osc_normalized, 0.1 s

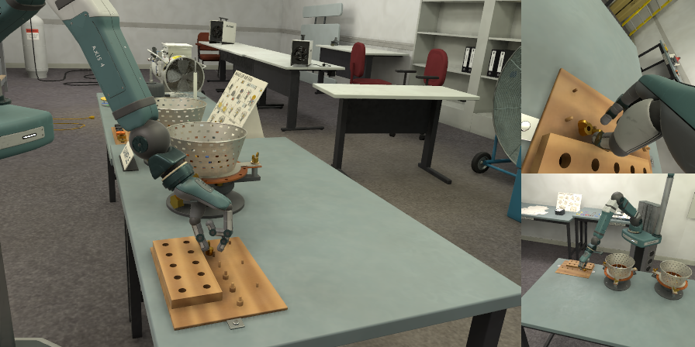R 647 105 27, 13 -16 -98, 92 39 6, 6, tips 15 32 124, 16 62 126, 6 44 74. Base. Camera 1071 -599 459, -40 86 -32, 90 44 5

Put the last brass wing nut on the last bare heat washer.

[-0.007, -0.004, -0.002, 0.000, 0.000, 0.000, 0.95, -0.001, 0.022, -0.003, 0.000, -0.027, 0.000, 0.000, 0.000, 0.000, 0.000, 0.000, 0.000]
